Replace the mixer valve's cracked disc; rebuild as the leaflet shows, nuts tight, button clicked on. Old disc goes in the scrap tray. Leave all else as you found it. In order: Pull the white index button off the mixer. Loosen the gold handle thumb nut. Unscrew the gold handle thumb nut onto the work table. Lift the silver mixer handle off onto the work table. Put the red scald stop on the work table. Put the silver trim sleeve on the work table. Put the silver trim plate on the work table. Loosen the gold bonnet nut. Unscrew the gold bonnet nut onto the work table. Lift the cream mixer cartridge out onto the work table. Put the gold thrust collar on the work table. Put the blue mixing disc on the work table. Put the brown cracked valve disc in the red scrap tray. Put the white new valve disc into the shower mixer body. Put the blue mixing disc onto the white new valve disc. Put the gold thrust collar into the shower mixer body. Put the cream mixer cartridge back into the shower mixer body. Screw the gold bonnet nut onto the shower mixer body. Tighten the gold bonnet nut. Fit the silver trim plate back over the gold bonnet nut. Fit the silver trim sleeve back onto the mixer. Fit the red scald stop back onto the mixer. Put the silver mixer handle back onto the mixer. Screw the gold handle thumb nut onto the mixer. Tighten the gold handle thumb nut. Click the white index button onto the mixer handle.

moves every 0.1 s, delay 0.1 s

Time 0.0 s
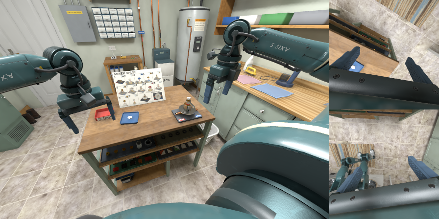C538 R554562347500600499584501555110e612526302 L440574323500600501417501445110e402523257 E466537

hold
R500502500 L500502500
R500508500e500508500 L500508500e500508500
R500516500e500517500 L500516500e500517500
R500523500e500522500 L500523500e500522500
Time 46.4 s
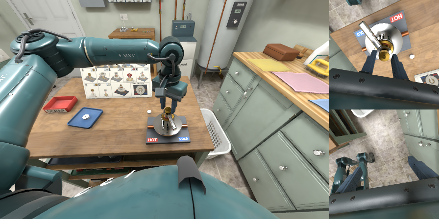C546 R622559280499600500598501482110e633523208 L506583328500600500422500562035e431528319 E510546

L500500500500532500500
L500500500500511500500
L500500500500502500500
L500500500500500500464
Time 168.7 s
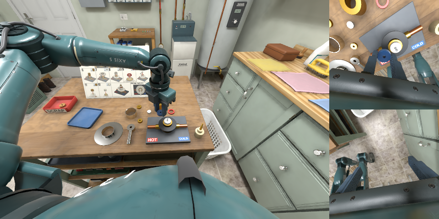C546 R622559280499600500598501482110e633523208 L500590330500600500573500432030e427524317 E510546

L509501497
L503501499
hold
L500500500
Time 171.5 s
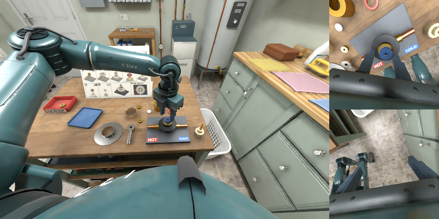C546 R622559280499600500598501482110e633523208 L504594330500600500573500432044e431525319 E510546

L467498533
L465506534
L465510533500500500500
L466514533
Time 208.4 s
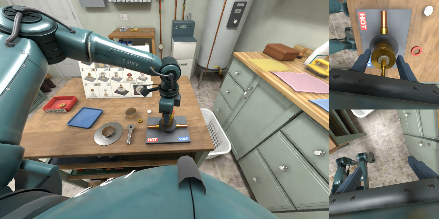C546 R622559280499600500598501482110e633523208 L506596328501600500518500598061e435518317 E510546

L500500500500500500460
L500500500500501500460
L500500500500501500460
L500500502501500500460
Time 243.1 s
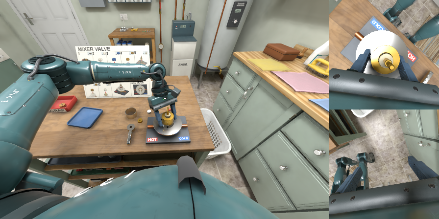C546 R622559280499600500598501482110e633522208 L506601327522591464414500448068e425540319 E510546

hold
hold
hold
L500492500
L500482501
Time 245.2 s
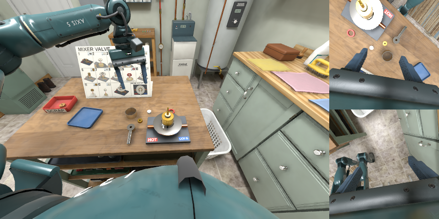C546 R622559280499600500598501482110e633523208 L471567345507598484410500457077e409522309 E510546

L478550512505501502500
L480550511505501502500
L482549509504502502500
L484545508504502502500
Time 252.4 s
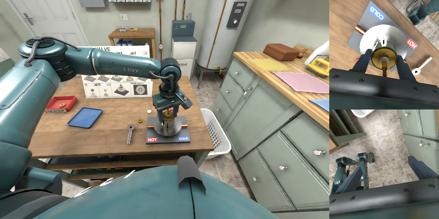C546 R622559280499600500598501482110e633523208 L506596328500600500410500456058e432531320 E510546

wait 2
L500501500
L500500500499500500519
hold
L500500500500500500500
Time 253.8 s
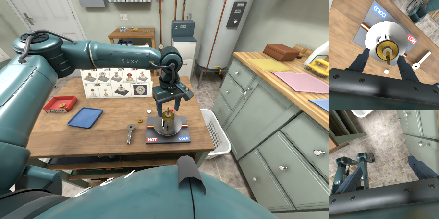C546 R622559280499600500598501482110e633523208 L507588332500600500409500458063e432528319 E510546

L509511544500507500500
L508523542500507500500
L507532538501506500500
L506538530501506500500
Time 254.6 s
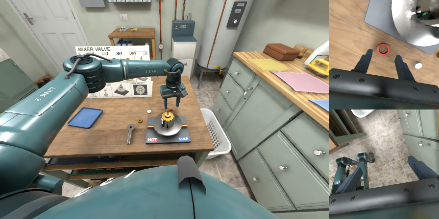C546 R622559280499600500598501482110e633523207 L512609358500600499403500476054e447541322 E510546

hold
hold
hold
L500511500
L500521500500500499500
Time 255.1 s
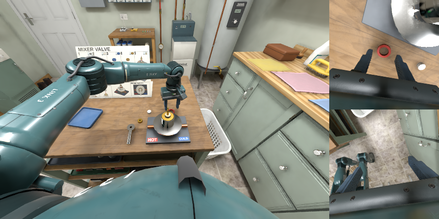C546 R622559280499600500598501482110e633523208 L512611358500600500402500479054e448543322 E510546

L500519500e503506500
L500509501e502501500
hold
hold
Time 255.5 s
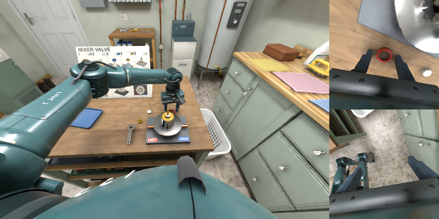C546 R622559280499600500598501482110e633523208 L512618358500600500402500479054e449545321 E510546

L500499500500500500460
L500500500500500500460
L500500500500500500460
L500500500500500500460
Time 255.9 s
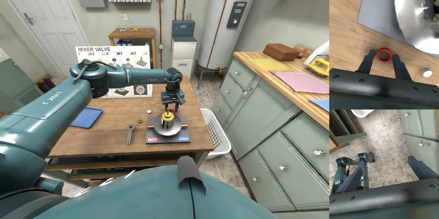C546 R622559280499600500598501482110e633523208 L512618358500600500402500479040e449545321 E510546

hold
hold
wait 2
L500496500
L500489499
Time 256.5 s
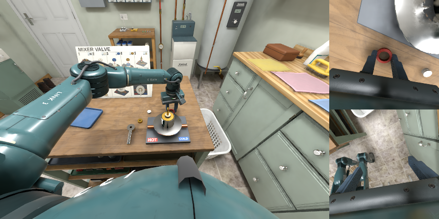C546 R622559280499600500598501482110e633523208 L512618358500600500402500479034e449545321 E510546

L500473497500498500500
L499458495500496500500
L497450490499496500500
L496449483499496500500
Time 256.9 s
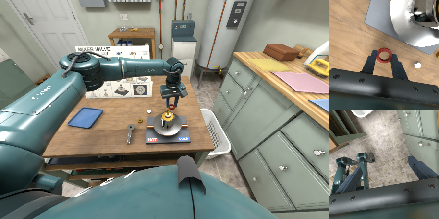C546 R622559280499600500598501482110e633523208 L512604357501600500403501475034e446540322 E510546

L495451477500495501500
L494454471500495501500
L493458465499496500500
L492465461499496500500
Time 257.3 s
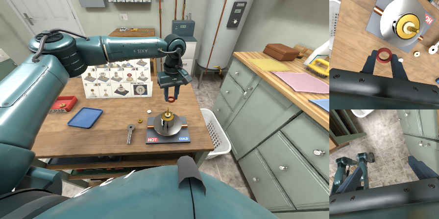C546 R622559280499600500598501482110e633523208 L509583346500600501405501469034e439528320 E510546

L491479458499496500500
L491494459499496501500e485490495
L495511474e492498498
L499523491499499500500
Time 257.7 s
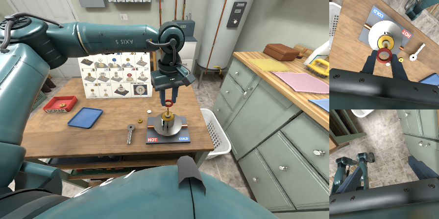C546 R622559280499600500598501482110e633523208 L506576329500600500407500464034e432521318 E510546

L500525499
L500520500
L500511500
hold
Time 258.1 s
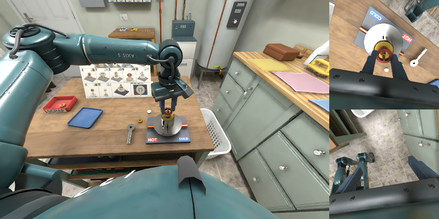C546 R622559280499600500598501482110e633523208 L506585328500600499407500463034e431525319 E510546

hold
L500500500
L500501500
L500504500
L500507500
L500508500
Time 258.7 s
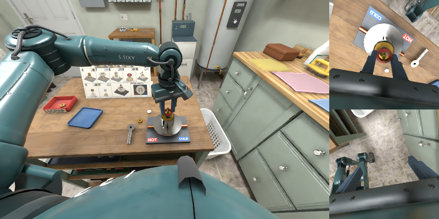C546 R622559280499600500598501482110e633523208 L506586328500600500407500463034e431526319 E510546

L500509500
L500509500
L500508500
L500505500
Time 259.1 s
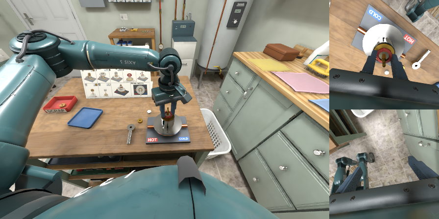C546 R622559280499600500598501482110e633523208 L506590328500600500407500463034e431528319 E510546

hold
hold
L500501500
L500500500500500501520
hold
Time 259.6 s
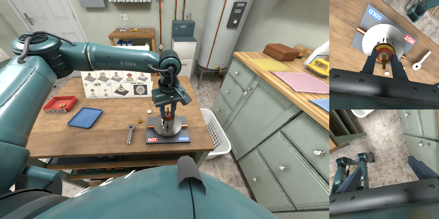C546 R622559280499600500598501482110e633523208 L506591328500600500407500463034e431528319 E510546

L500500500500500500500
hold
hold
hold
L500495500
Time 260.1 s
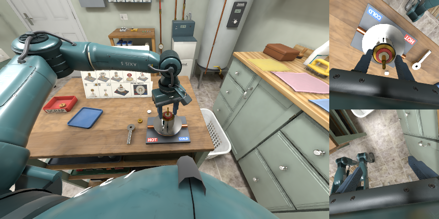C546 R622559280499600500598501482110e633523208 L506591328500600500407500463054e432528319 E510546

L500487500
L496470501500503500500
L490458501500506500500
L474467501500507500500
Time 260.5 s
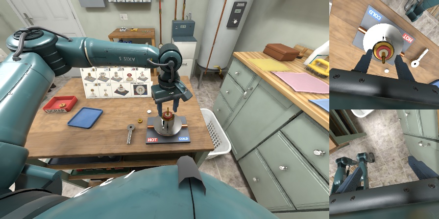C546 R622559280499600500598501482110e633523208 L505584328500600500406500465054e431525318 E510546

L459487501500508500500
L453510501500508500500e455506485
L454527501500507500500
L457536501499507500500
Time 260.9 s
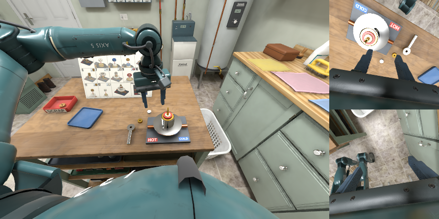C546 R622559280499600500598501482110e633523208 L490578329501600501403501476054e416524313 E510546

L460540501499507500500
L462542501500507501500
L464542500500507501500
L469539500500507500500
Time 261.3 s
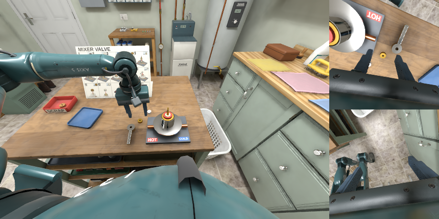C546 R622559280499600500598501482110e633523208 L472594329500600500401500486054e401533306 E510546

L475532500500507500500
L486518500
hold
hold
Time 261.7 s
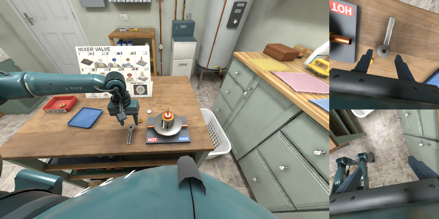C546 R622559280499600500598501482110e633523208 L461608329500600500400500495054e393539301 E510546

hold
L500508501e501500501
L500517501e501503502
L500519501e503505503
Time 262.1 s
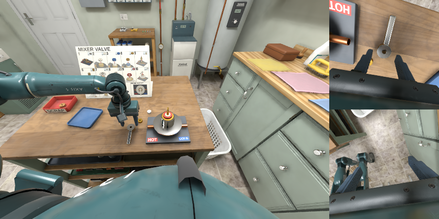C546 R622559280499600500598501482110e633523208 L461610330500600500400500495054e394539301 E510546

L501517500
L500513500
L500507500
hold
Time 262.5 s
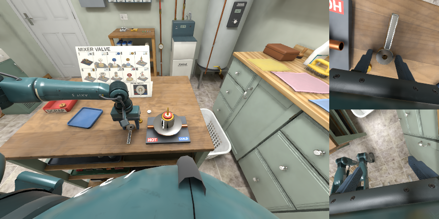C546 R622559280499600500598501482110e633523208 L461617330500600500400500495054e395541302 E510546

hold
L500500500500499500460
L500500500500499500460
L500500500500500500460
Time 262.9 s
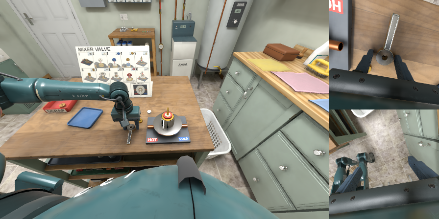C546 R622559280499600500598501482110e633523208 L462617330500600500400500494046e395542302 E510546

L500500500500500500460
L500500500500500500490
L500500500500500500490
L500500500500500500490
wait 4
L500496500
L501490500
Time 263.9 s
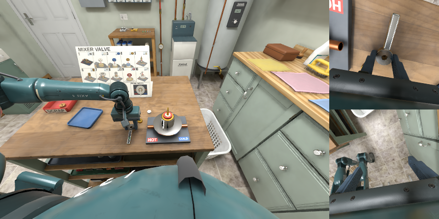C546 R622559280499600500598501482110e633523208 L462617330500600500400500495037e395542302 E510546

L507476500499496499500
L514462500498491500500
L522455499498489500500
L529454499498489500500
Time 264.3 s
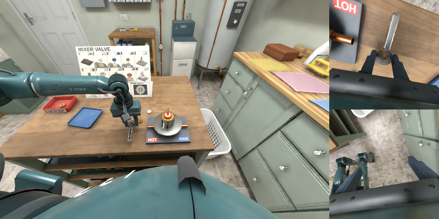C546 R622559280499600500598501482110e633523208 L465607330500600499401500488037e396538303 E510546

L533455500498489500500e525477516
L537457500498489500500
L540460499498489499500
L542464499498490499500
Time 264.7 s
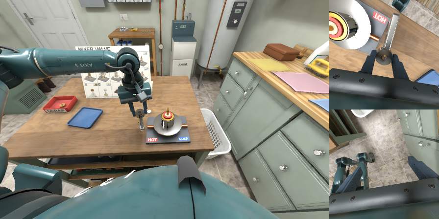C546 R622559280499600500598501482110e633523208 L479588329501600496404500471037e406529310 E510546

L546471499498490499500
L548479499498489499500
L540490499499489499500
L528498499499490499500
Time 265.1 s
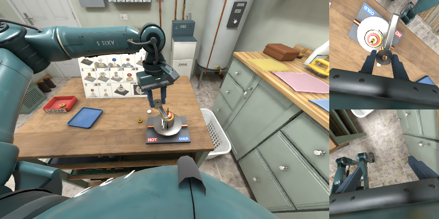C546 R622559280499600500598501482110e633523208 L498575328503600493410500456037e423523316 E510546

L514501499499494499500
L504501500
hold
hold
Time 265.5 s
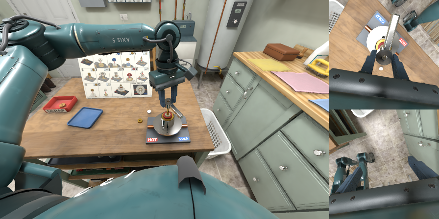C546 R622559280499600500598501482110e633523208 L506574328505600492415500448037e430522318 E510546

L500503500499500499500
L500508501e499501500
L500514501
L500518500
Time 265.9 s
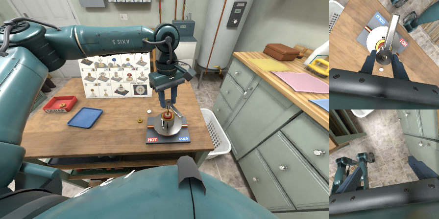C546 R622559280499600500598501482110e633523208 L506576328505599491415500448037e429523318 E510546

L500518500
L500515500
L500513500
L500514499
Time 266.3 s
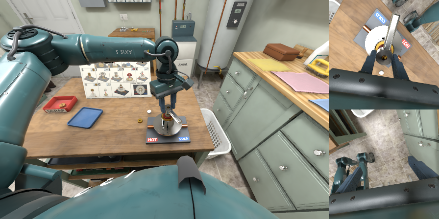C546 R622559280499600500598501482110e633523208 L506583329505599491415500448037e429526318 E510546

L500517499
L500519500499500500500
L500515500
hold
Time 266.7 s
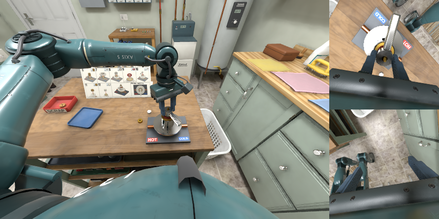C546 R622559280499600500598501482110e633523208 L506588328505599491415500448037e429528319 E510546

hold
hold
L500500501
L500501501
hold
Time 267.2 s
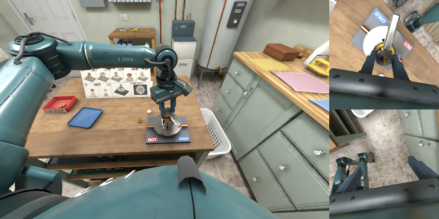C546 R622559280499600500598501482110e633523208 L506588328506599491415500448037e429529319 E510546

hold
hold
L501501500
L501502500
hold
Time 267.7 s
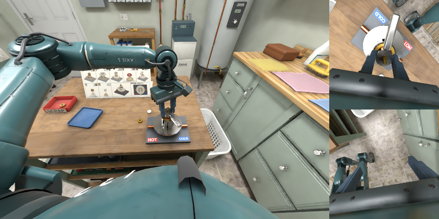C546 R622559280499600500598501482110e633523208 L506589328506599491415500448037e429529319 E510546

hold
L500501501
L500500501500500500518
hold
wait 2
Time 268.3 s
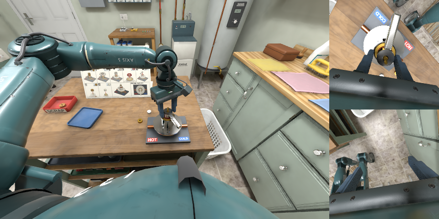C546 R622559280499600500598501482110e633523208 L506589329506599491415500448053e429529319 E510546

hold
hold
L500491500
L498481500500499500487
L490477504501493501500
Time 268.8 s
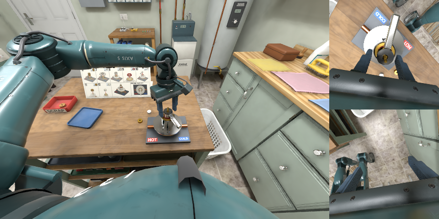C546 R622559280499600500598501482110e633523208 L506586329506599491415500448054e429529319 E510546

L479482508501486501500
L470494511501483501500
L464507513501483502500
L464518513502483502500e473504490
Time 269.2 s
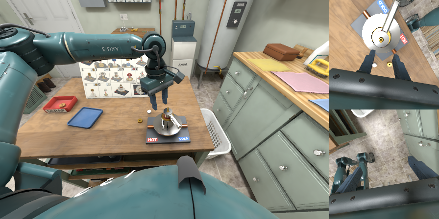C546 R622559280499600500598501482110e633523208 L496581332506600494427500432042e422525316 E510546

L466524512502483502500
L469528511501484502500
L472531510501484502500
L475533509501483502500
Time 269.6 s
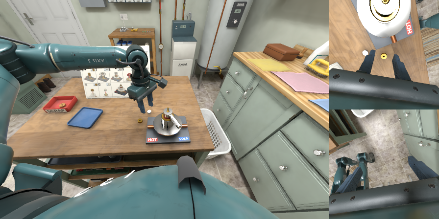C546 R622559280499600500598501482110e633523208 L483590337505600497444500417042e411529312 E510546

L477534508501483502500
L482530507501483502500
L486525505501483502500
L491518503501483502500
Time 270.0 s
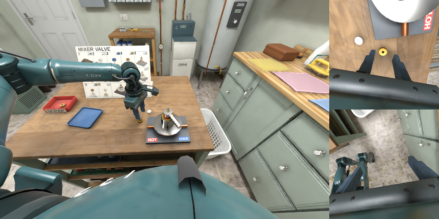C546 R622559280499600500598501482110e633523208 L473606341502600499470500405042e405535310 E510546

L494512502501485502500
L497506502500491501500
L499502501500497500500
hold
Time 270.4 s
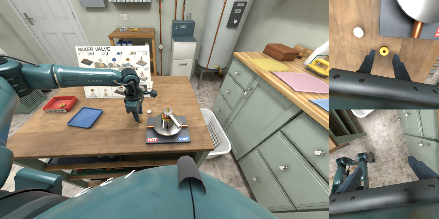C546 R622559280499600500598501482110e633523208 L470610342500600500488500401042e405537310 E510546

hold
L500512500e503502502
L501522500
L501519499
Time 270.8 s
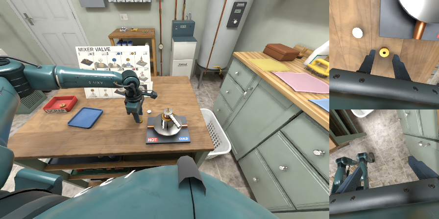C546 R622559280499600500598501482110e633523208 L470614342500600500487500401042e405538310 E510546

L500509499
L500503500
hold
hold
